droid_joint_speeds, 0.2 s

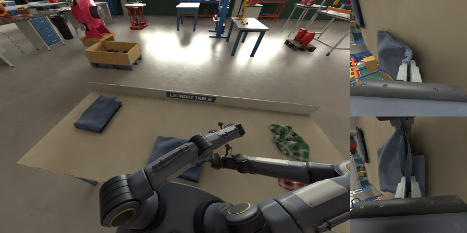R joints 54 56 39 131 7 4 -33, 350 -91 877, 20 75 -63, 0 -64 -77, 10. L joints -44 104 -12 19 -29 115 49, 463 -91 877, -15 76 -63, -1 -64 -77, 7. Torso joints 569. Base. Head 11 49. Camera 50 13 1580, 64 13 -75, 20 -98 0

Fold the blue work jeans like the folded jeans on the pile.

[-0.05, 0.01, -0.02, -0.04, 0.00, 0.05, 0.00, 0.95, -0.01, -0.06, 0.01, 0.13, 0.01, -0.06, 0.03, 0.96, 0.000, 0.000, 0.000, 0.00, 0.00, 0.00]
